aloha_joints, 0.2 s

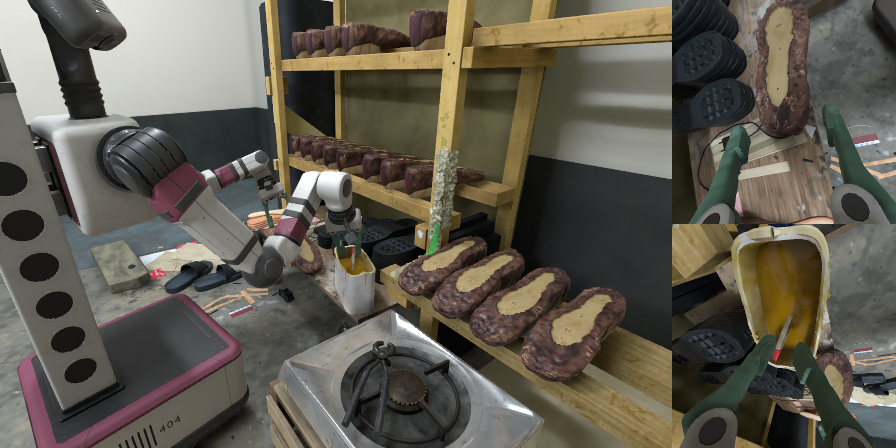R joints 25 18 107 24 -109 154, 503 -282 112, 33 10 -94, -64 76 -14, 22. L joints 48 6 60 42 -94 -89, 572 98 75, 6 -55 -83, -96 21 -21, 90. Torso joints 303. Camera -127 -866 558, 65 65 -40, 70 -71 -2
[0.834, 0.108, 1.044, 0.740, -1.637, -1.559, 0.90, 0.436, 0.316, 1.868, 0.425, -1.907, 2.692, 0.22, 0.303]

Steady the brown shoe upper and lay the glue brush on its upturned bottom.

[0.848, 0.076, 0.940, 0.711, -1.554, -1.605, 0.85, 0.469, 0.273, 1.772, 0.357, -1.895, 2.676, 0.22, 0.303]
